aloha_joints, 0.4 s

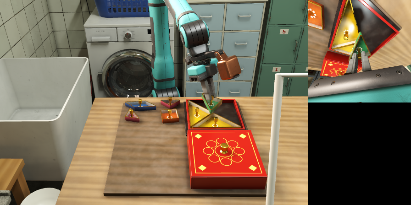R joints -24 -18 120 12 58 -33, 484 231 112, 24 31 -92, -79 61 -1, 12. Camera 1447 227 705, -82 -17 -54, -18 98 -3
[-0.415, -0.321, 2.101, 0.215, 1.010, -0.583, 0.11]

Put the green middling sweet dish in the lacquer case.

[-0.476, -0.327, 2.105, 0.310, 1.090, -0.891, 0.00]
